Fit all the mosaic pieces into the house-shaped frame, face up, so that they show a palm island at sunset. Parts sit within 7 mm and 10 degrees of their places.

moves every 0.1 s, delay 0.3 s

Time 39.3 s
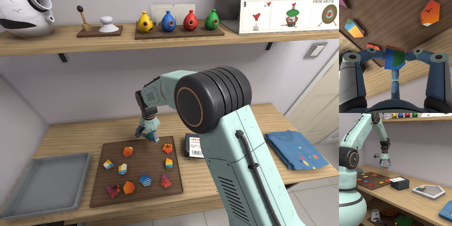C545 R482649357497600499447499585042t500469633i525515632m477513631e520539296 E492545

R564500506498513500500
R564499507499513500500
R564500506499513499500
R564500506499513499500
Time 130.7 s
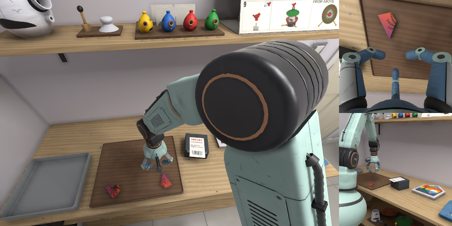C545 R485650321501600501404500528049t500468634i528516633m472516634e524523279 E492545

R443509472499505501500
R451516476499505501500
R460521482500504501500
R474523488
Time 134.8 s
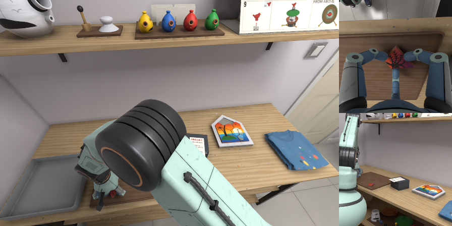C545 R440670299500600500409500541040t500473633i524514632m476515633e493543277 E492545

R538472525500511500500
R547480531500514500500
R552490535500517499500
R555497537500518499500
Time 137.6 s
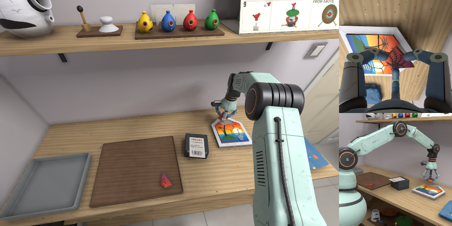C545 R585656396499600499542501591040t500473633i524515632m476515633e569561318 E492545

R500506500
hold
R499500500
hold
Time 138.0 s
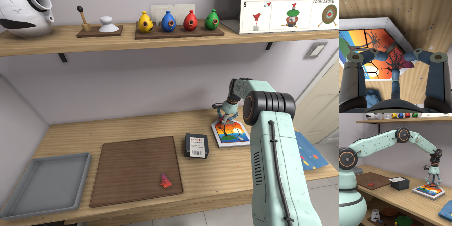C545 R589665399500600500545500589040t500473633i524515632m476515633e571568321 E492545

Rt500509495i491495496
hold
hold
R500501500
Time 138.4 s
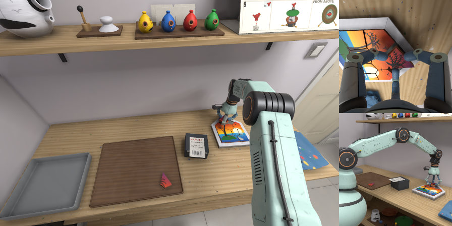C545 R589665399500600500545500589040t500473633i524515632m476515633e571569321 E492545

R499502499
R499504499
R500504500
R500505500
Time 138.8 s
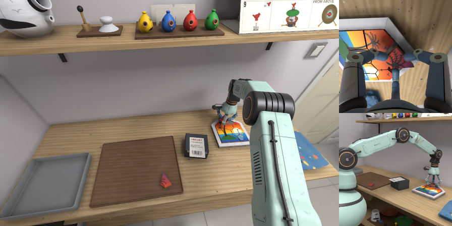C545 R589665399500600500545500589040t500473633i524515633m476515633e571569321 E492545

R500504500
R500504500
R500504500
R500504500
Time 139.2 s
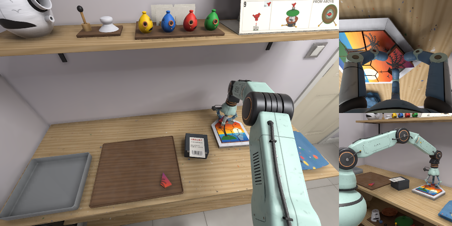C545 R588667398500600500545500589040t500473633i524515633m476515633e571569321 E492545

R499502499
hold
R499500500
hold
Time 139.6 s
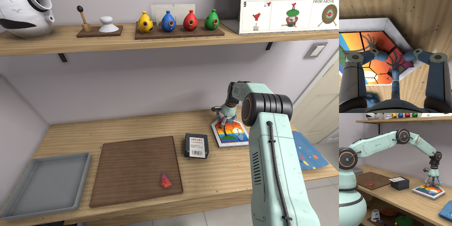C545 R588669398500600500545500589040t500473633i524515633m476515633e571570322 E492545

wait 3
Rt500505498i495497498m505497498
Rt500499500i499500500m501500500
Rt500498500i502501500m498501500
Rt500497500
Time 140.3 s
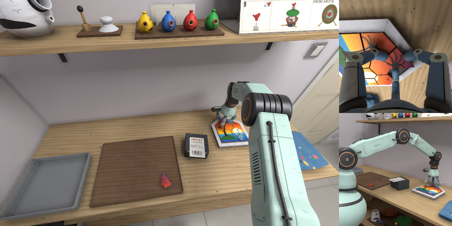C545 R588669398500600500545500589040t500473633i524515633m476515633e570570322 E492545

hold
hold
R500497500
R500491500
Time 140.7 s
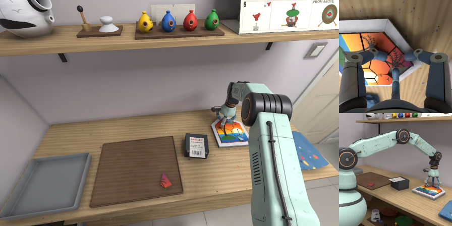C545 R588669398500600500545500589043t500471633i525516633m474516633e570570322 E492545

R499482499t500499500
R498473497m500499500
R492468492500498500500i500499500
R484467485500496500500
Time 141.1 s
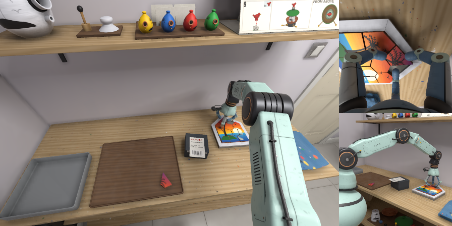C545 R588666398500600500545500589044t500471633i526516633m474516633e570569321 E492545

R475471475499494500500
R466478466499492500500
R459486460500490500500
R456494457500490500500
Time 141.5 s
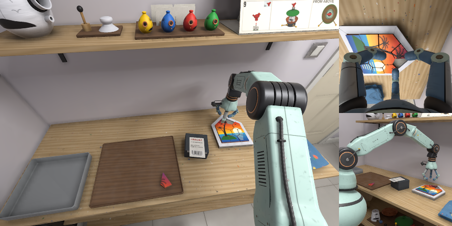C545 R583653393500600501542499591045t500470633i526515633m474515633e568557317 E492545

R455498455499490501500
R455500455499489501500
R455500455499489500500
R454500455499489500500
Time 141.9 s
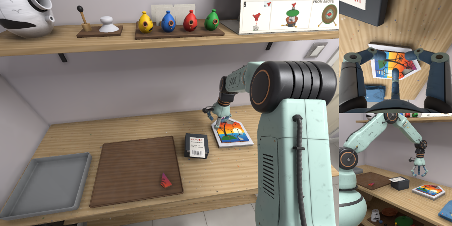C545 R565648376500600501528499596044t500470633i526515633m474515633e559539305 E492545

R455499455499489500500
R455499455499489500500
R455500455499490501500
R455500455499490501500
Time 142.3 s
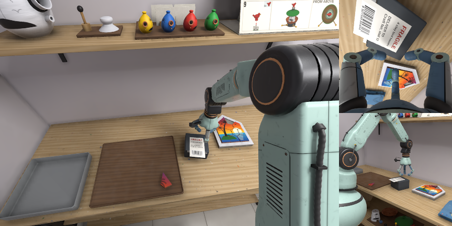C545 R545648356500600501512499599044t500470633i526515633m474515633e550528294 E492545

R455500455499489501500
R455500456499489500500
R455502456499489500500
R455507457499490501500
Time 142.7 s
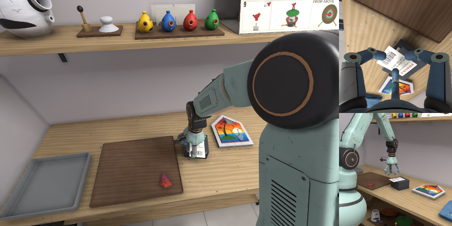C545 R526648336500600501496499600044t500470633i526515633m474515633e543521283 E492545

R459514460499491501500
R466521467500492501500
R475525476499494501500
R485526485499497501500
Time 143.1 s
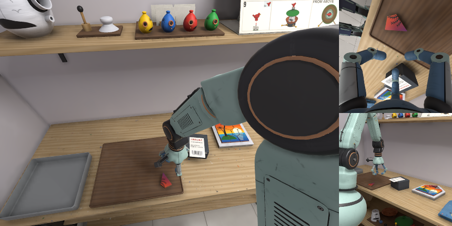C545 R507650317500600500480500598044t500470633i526515633m474515633e536517275 E492545

R493522493
R497516498500499500500
R499510500
hold
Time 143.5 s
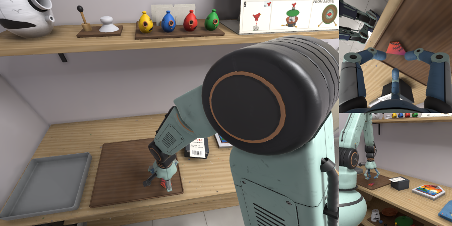C545 R498661308500600500473500596044t500470633i526515633m474515633e528521278 E492545

R501501500
hold
R500500500
hold
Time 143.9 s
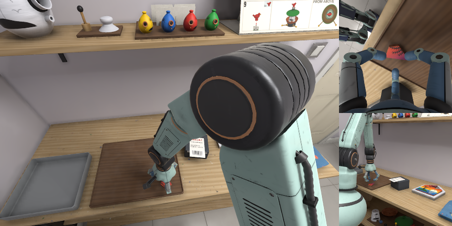C545 R497664308500600500472500596044t500470633i526515633m474515633e525524281 E492545

hold
R500503500
R500507500
R500511500
R500514499
R500515499
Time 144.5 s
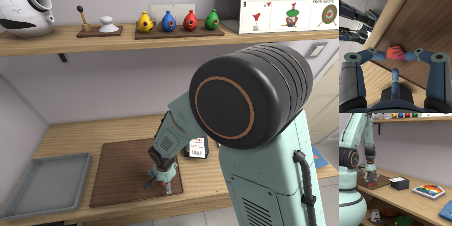C545 R497665308500600500472500596044t500470633i526515633m474515633e524524281 E492545

R500513500
R500509500
R500505500
hold
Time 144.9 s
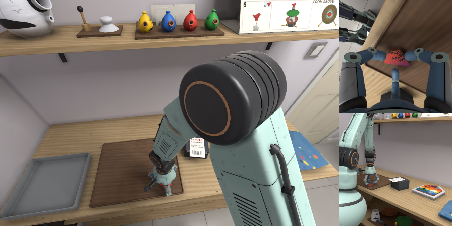C545 R497671307500600500472500596044t500470633i526515633m474515633e522528285 E492545

hold
Rt500507500i495497500m505497500
hold
hold
Rt500498500i495497500m505497500
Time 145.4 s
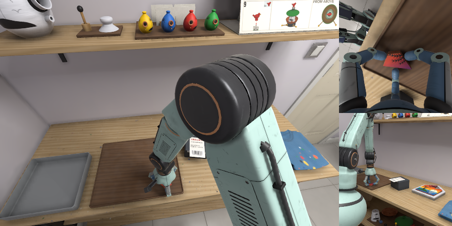C545 R497673307500600500472500596044t500470633i526515633m474515633e520530286 E492545

Rt500500498i497498498m503498498
Rt500503498i495497497m505497497
hold
Rt500504498m506498497
Rt500504498i494497496m507497496
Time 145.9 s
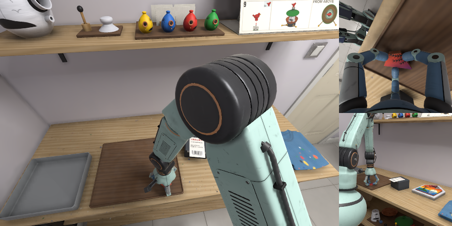C545 R497673307500600500472500596035t500474633i522512634m477512633e520530286 E492545

Rt500505498i493496496
Rt500505497m508496495
R500499500t500506497i492495495m509496495
R500494500
R500486500i490495495m510495495
R502475501
R504466504500499500500
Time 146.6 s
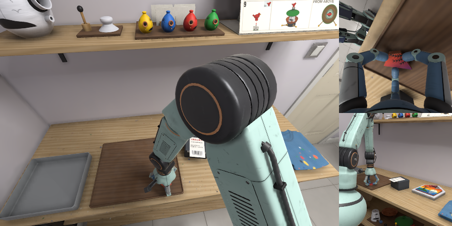C545 R497672307500600500472500596035t500474633i522512633m477512633e520529286 E492545

R512463511
R520465519500498500500
R530472528500497500500
R538481535500497500500
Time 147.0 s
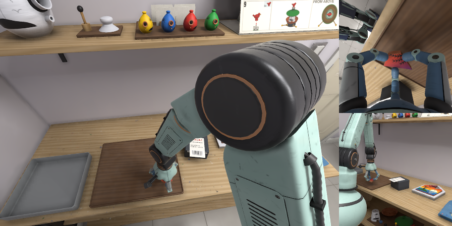C545 R499661309500600500471500596035t500474633i521512633m477512633e526523280 E492545

R543490540500496500500
R545498541500496500500
R546501541500496499500
R547501542500496499500
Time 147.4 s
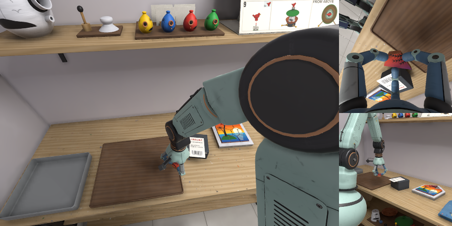C545 R513650321499600500467500594035t500474633i521512633m477512633e537518276 E492545

R546501541501496499500
R546501542501496499500
R547501542501495499500
R546501541501495499500
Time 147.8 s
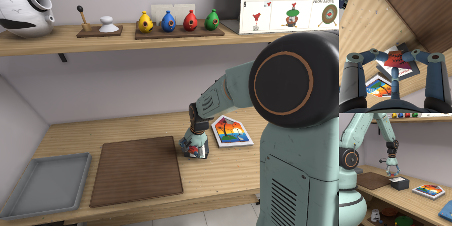C545 R532650339499600499461500592035t500474633i521512633m477512633e544521283 E492545

R546501542501496500500
R546501542500496500500
R546501541500496499500
R545501541501496499500
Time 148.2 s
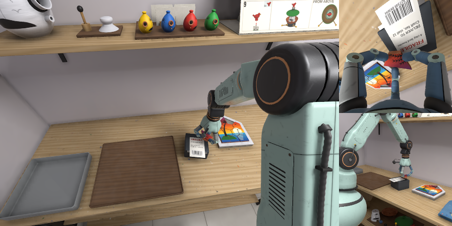C545 R553650357499600500455500589035t500474633i521512633m477512633e551527293 E492545

R545501541501496499500t500507496i491494495m511496494
R545502541501496499500
R545505541501496500500
R543510539501496500500
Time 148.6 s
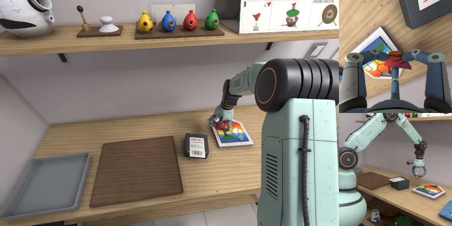C545 R573650375499600499449500586035t500474633i521512633m477512633e560537304 E492545

R538517534501496499500
R530522527501497499500
R519524518
R510524510
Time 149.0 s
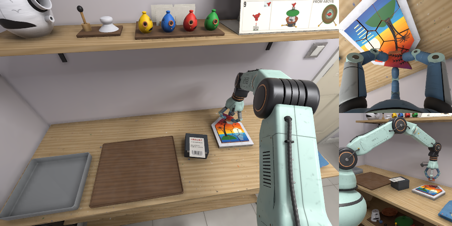C545 R592653392499600499444500583035t500475632i522512633m477513633e570554314 E492545

R504518504
R501513501
R499506500
hold
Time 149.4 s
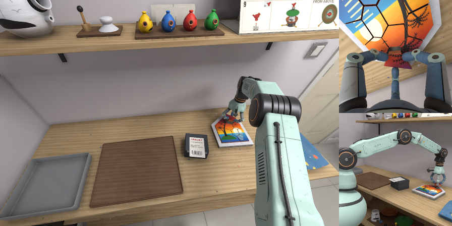C545 R599663399500600500443500582035t500475632i522512633m477513633e576571320 E492545

hold
hold
hold
R500501500
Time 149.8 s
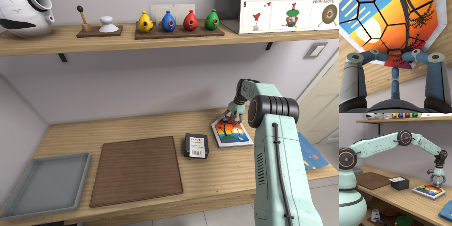C545 R599665399500600500443500582035t500475632i522512633m477513633e576572321 E492545

R501502500
R501503500500499500500
R500504500
R500505500
R500505500
R500505500
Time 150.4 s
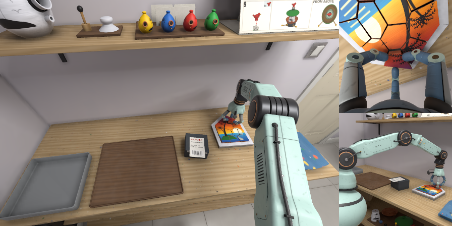C545 R599666399500600500442500582035t500475632i522512633m477513633e576573321 E492545

R500505499
R500504499
hold
hold
